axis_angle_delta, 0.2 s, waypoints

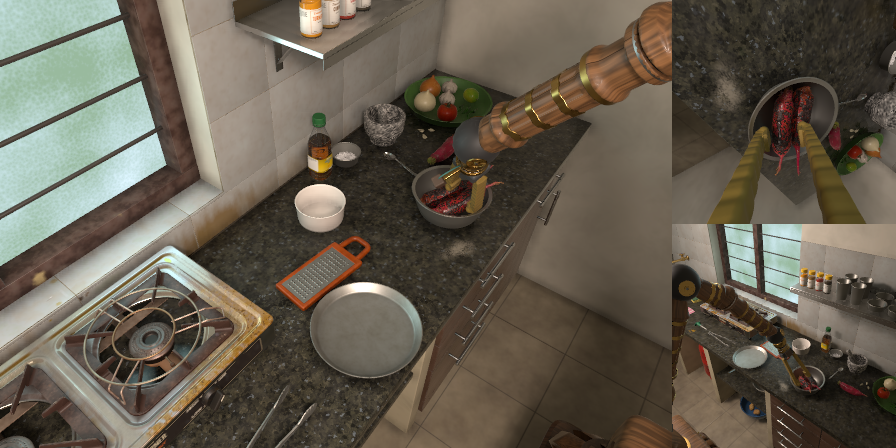R 734 -311 90, 18 -48 -86, 93 -21 31, 57. Camera 394 653 947, 44 -56 -71, -79 -62 0

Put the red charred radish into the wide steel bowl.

position: -0.5 1.5 2.9; rotation: 0.93 -0.32 0.18 0.1; gripper: 7.0
